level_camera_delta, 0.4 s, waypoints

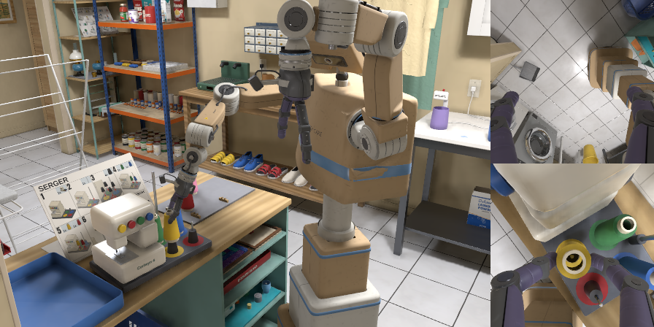R -269 737 1375, -41 91 -10, -23 0 97, 32, tips 0 -23 145, 0 26 147. L 89 292 840, 0 100 0, -23 0 97, 126, tips 0 75 146, 0 -74 147. Base. Camera 906, -1 37 93, 100 2 0

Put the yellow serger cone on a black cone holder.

R500544500500500500485t500530486i500454474 L500500500500500500500 B500500500
